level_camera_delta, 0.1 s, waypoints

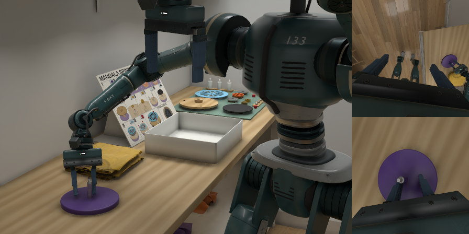R -263 634 1411, 10 89 -45, -98 2 -17, 42. L -3 189 962, 0 100 0, -70 0 72, 110. Base. Camera 668, 0 28 96, 100 0 0

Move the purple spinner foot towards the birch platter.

R515500491499500503498 L498501500500500500500 B499500500
